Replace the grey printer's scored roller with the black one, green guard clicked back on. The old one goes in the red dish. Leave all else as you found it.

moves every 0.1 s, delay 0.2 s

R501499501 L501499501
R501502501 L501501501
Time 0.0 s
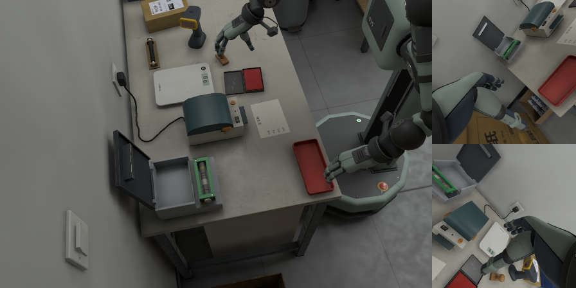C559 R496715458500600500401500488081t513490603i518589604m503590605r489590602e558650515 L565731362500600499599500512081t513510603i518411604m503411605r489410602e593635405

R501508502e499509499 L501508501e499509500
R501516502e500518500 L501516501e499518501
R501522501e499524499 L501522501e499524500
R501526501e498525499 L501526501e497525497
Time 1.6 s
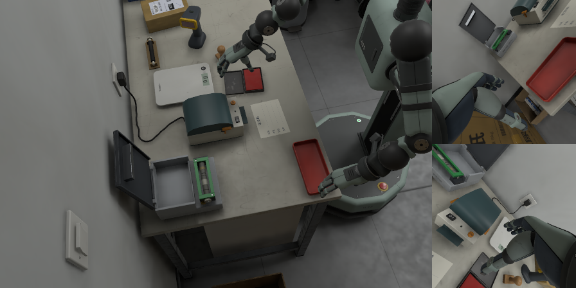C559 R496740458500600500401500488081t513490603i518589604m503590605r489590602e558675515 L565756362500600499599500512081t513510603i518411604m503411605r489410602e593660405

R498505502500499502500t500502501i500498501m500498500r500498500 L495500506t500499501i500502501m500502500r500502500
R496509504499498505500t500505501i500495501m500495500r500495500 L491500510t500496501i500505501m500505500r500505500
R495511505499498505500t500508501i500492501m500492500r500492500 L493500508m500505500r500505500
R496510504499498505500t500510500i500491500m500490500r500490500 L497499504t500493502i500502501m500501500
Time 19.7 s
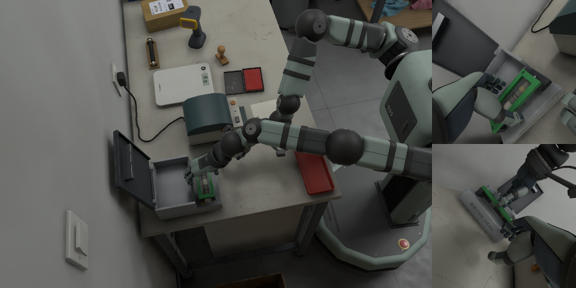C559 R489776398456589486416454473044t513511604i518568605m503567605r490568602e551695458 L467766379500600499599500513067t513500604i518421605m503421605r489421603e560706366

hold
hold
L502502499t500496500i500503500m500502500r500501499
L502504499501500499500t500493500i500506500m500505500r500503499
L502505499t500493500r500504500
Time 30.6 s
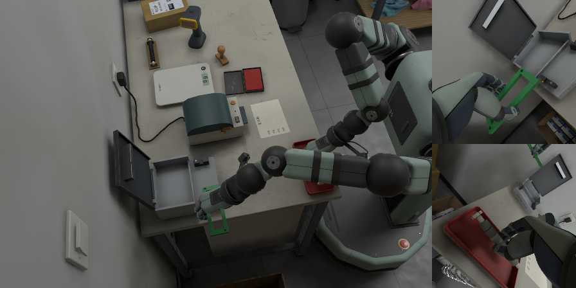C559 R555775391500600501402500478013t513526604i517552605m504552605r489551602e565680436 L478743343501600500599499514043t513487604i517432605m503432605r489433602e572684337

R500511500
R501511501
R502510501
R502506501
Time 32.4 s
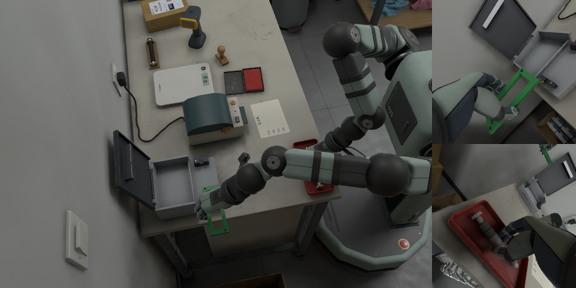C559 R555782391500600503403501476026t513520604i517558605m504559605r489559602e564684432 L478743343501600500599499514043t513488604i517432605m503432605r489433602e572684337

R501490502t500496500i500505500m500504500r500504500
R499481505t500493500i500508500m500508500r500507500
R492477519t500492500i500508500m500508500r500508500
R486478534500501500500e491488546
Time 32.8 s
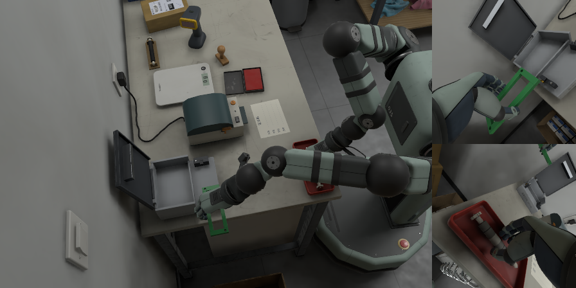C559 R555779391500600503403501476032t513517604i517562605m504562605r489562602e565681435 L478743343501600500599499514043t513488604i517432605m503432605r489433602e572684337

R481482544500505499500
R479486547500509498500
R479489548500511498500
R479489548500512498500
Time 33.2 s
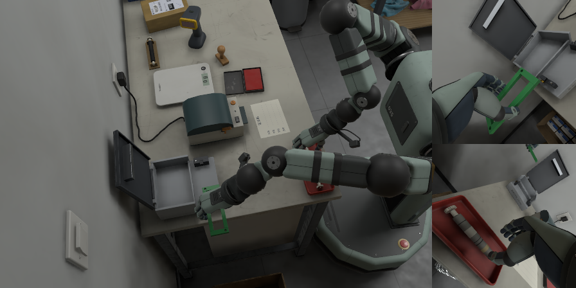C559 R547770408501600503401502483046t513510604i517569605m504568605r489569602e563677455 L478743343501600500599499514043t513488604i517432605m503432605r489433602e572684337

R479490548500512498500e502504553
R478491548500513498500e504506552
R478492549500513497500e512501546
R478492548500512498500e516500542
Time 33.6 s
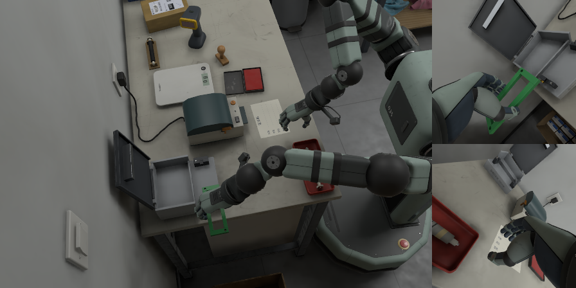C559 R539766428505600502400505501046t513510604i517569605m504568605r489569602e565677478 L478743343501600500599499514043t513488604i517432605m503432605r489433602e572684337

R479492547500510498500
R480493546500507499500
R483494538
R488496528
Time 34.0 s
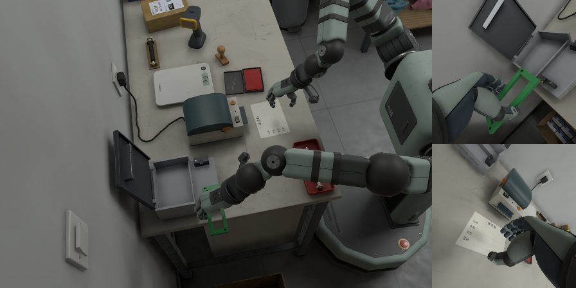C559 R530763448508600500401508515046t513510604i517569605m504569605r489569602e572679496 L478743343501600500599499514043t513488604i517432605m503432605r489433602e572684337

R494497515
hold
hold
hold
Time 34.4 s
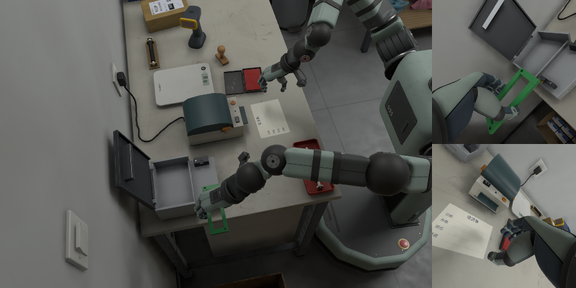C559 R526762456508600500402508516046t513510604i517569605m504569605r489569602e576682503 L478743343501600500599499514043t513488604i517432605m503432605r489433602e572684337

hold
hold
R501499499
R501499498
hold
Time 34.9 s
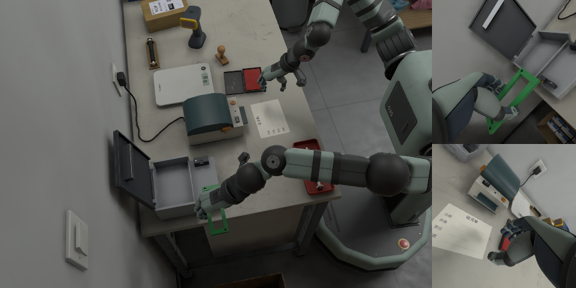C559 R526762456508600500402508516046t513510604i517569605m504569605r489569602e575682503 L478743343501600500599499514043t513488604i517432605m503432605r489433602e572684337

hold
hold
hold
B499496504
B496490510
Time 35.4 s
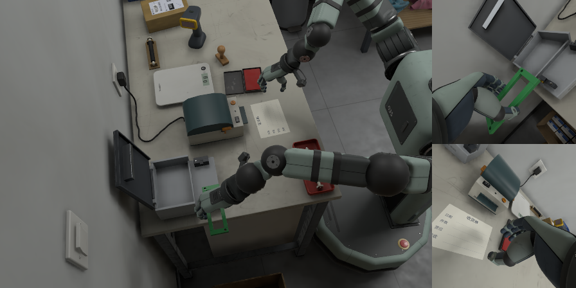C559 R526762456508600500402508516046t513510604i517569605m504569605r489569602e575682503 L478743343501600500599499514043t513488604i517432605m503432605r489433602e572684337

B493481517
B491474523
B489466530
B487460536
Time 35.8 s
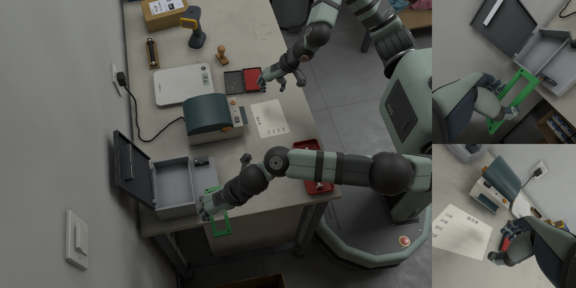C559 R526762456508600501401508512046t513510604i517569605m504569605r489569602e573681507 L481743342501600500598499517043t513488604i517432605m503432605r489433602e577684341

B486453542
B484448547
B483443552
B481439556
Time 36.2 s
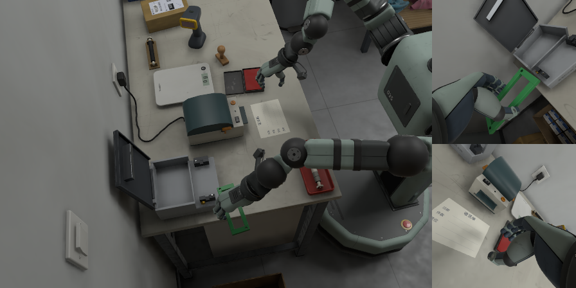C559 R524762463508600502400508499046t513510604i517569605m504569605r489569602e565681517 L495743344501600500595499530043t513488604i517432605m503432605r489433602e589684353

B481436558
B480433560
B480430563
B480429564
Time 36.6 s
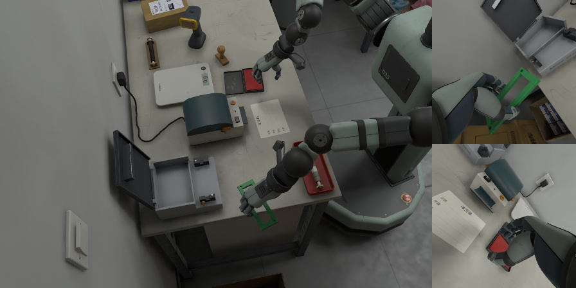C559 R522762469507600503401508485046t513510604i517569605m504569605r489569602e552682531 L510742347501600500590499544043t513488604i517432605m503432605r489433602e603684373

B480429564
B479431562
B480433560
Lt500479496i501512498m500505500r500504499 B481435558
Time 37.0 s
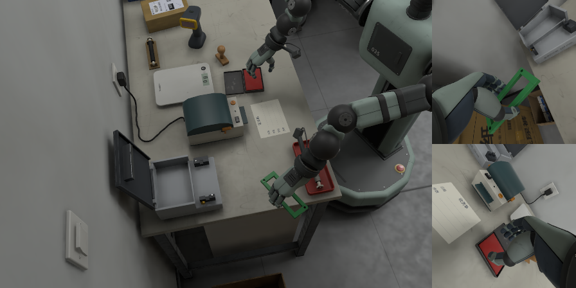C559 R516762477507600504407508464046t513510604i517569605m504569605r489569602e535682542 L530742356501600500579499562043t513487604i517432605m503432605r489433602e615684397

B482439556
B483444552
B484448548
B485454542
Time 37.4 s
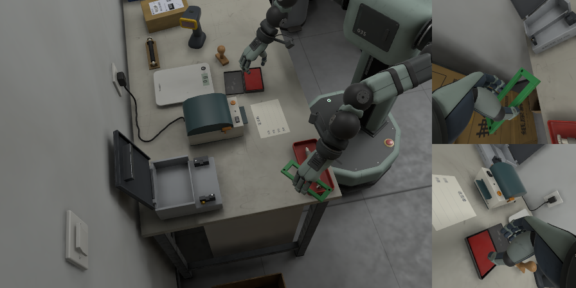C559 R510762483506600505414508449046t513510604i517569605m504569605r489569602e519682550 L545743365501600500568499574043t513488604i518433605m503432606r489433602e621685420

B487460536
B489467529
B492475523
B494482517
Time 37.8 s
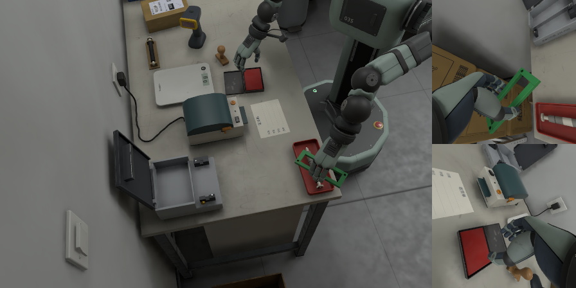C559 R506762486506600506420508440046t513510604i517569605m504569605r489569602e507681553 L553742373500600500559499581043t513488604i518433605m503432606r489433602e623685436

B496490510
hold
hold
hold
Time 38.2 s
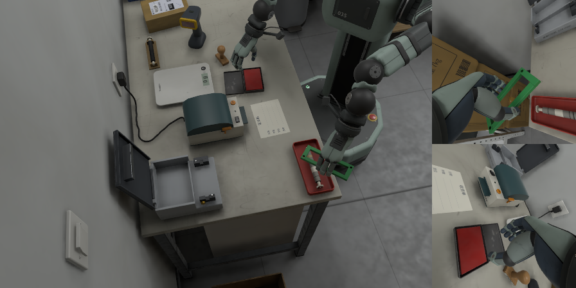C559 R505762487505600506422508438046t513510604i517569605m504569605r489569602e504681554 L556743375501600501556499583043t513488604i518433605m503432606r489433602e624685440

hold
hold
hold
hold
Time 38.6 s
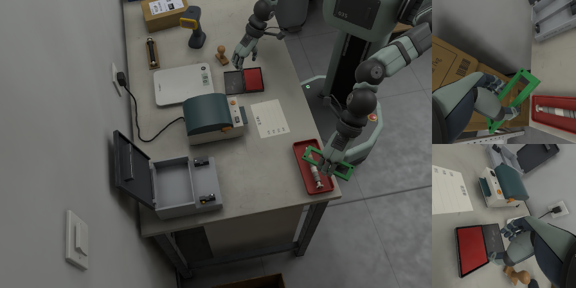C559 R506762486505600506422508438046t513510604i517569605m504569605r489569602e504682554 L556743375500600501556499583043t513488604i518433605m503432606r489433602e624684440

hold
R489498502
R475497503
R460497506500502500500 Lt502478496i499511499m501505499r500503499
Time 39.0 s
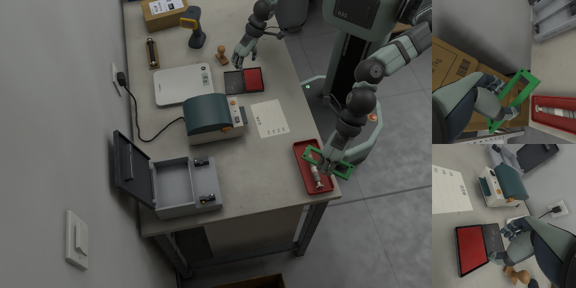C559 R505762486505600506422508438046t513510604i517569605m504569605r489569602e503682555 L556743375500600501556499583043t513488604i518433605m503432606r489433602e624684440

R450497507500504499500
R445496509501506499500
R444496510501508499500
R446496511501510499500
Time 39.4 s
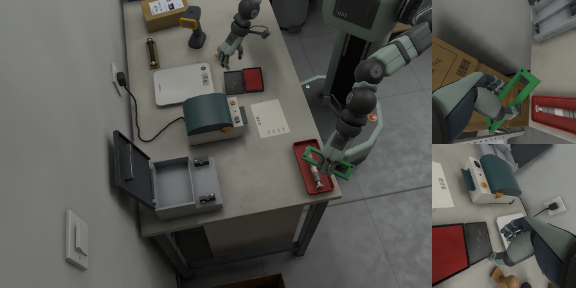C559 R487760489507600506420509441046t513510604i517569605m504569605r489569602e500688564 L556743375500600501556499583043t514487605i517432605m504432606r489433602e624684440

R447497512501510499500e495510499
R447498515501509499500 Lt500480496i500513498m500506499r500503500
R447499517501509499500
R448500520501510499500
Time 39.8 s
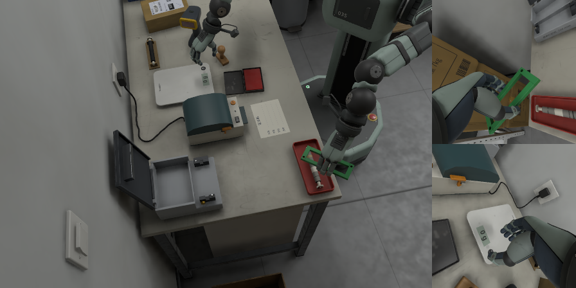C559 R464759494510599506413512452046t513510604i517569605m504569605r489569602e498692565 L556743375500600501556499583043t514487605i517432605m504432606r489433602e624685440

R450501522501510499500
R452504526500510499500
R453506529500510499500
R456509533500510499500
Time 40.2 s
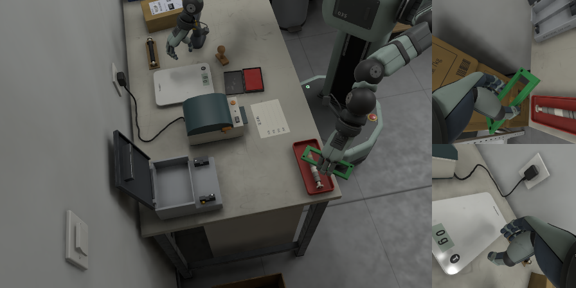C559 R439760504514599506407515467046t513510604i517569605m504569605r489569602e497694562 L556743375500600501556499583043t514487605i518432605m504432606r489433602e624684440

R459512536501509499500 Lt499479496
R462516537500506500500
R466518536
R474518529
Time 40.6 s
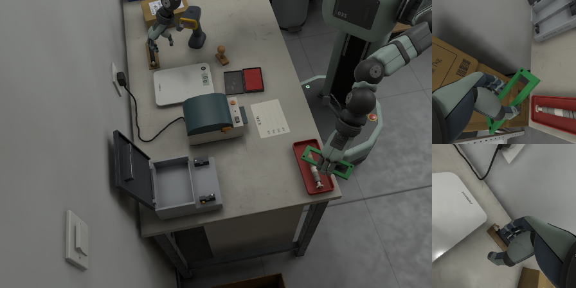C559 R423765517517598504404518478046t513510604i517569605m504569605r489569602e494700558 L556743375500600501556499583043t514487605i518432605m504432606r489433602e624684440

R481515520
R490508510
R498502503501500500500
hold
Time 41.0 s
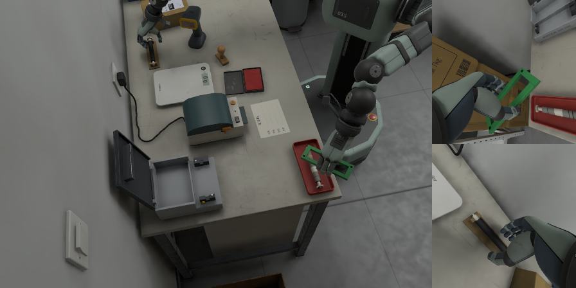C559 R412773528517598503404517478046t513510604i517569605m504569605r489569602e492707556 L556743375501600501556499583043t513488605i518432605m504432606r489433602e624684440

hold
hold
hold
hold
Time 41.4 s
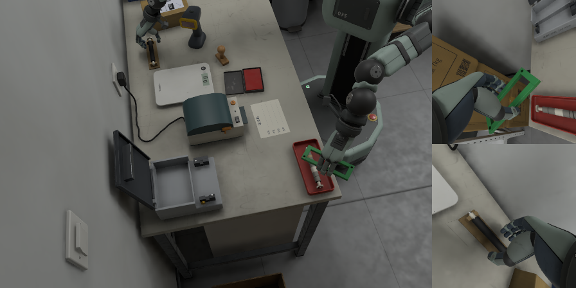C559 R412773528517598504404518478046t513510604i517569605m504569605r489569602e492708555 L556743375500600501556499583043t513488605i518432605m504432606r489433602e624684440

hold
R503499500
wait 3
R501500496t500504500i500497500m500497500r500496500
R499502491t500506500i500495500m500495500r500495500
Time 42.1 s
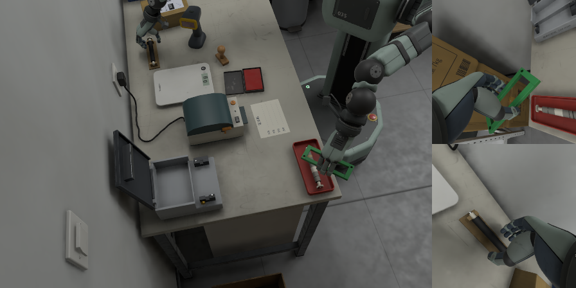C559 R412773528517598504404518478046t513510604i517569605m504569605r489569602e492707555 L556743375501600501556499583043t513488605i518432605m504432606r489433602e624684440

R499508488499500501500r500495500
R500513490t500504500i501495500m500495500r500495500
R501514496t500503500i501495500m500495500r500494500
R501511499t500503500i500495500m500495500r500494500
